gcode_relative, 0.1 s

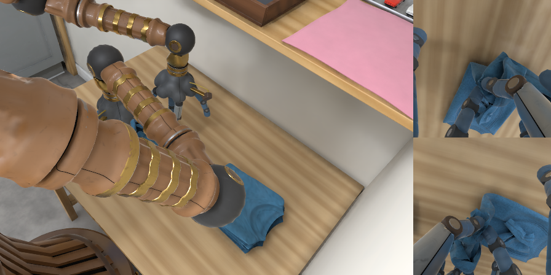R 423 20 955, 8 -5 -100, 48 88 0, 1, tips 0 -9 179, 115 0 177, 0 12 178, -116 0 177. L 591 20 931, -9 -1 -100, -49 -87 5, 1, tips 0 12 179, 116 0 177, -1 -8 180, -116 0 177. Base. Camera 118 -548 1756, 47 41 -78, 73 -68 8

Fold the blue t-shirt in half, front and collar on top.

T1 G91 G1 X1.3 Y9.4 Z2.8 A0.0 B0.0 C0.0 S0.0
T2 G91 G1 X0.8 Y7.7 Z2.3 A-0.5 B0.4 C-0.1 S0.0
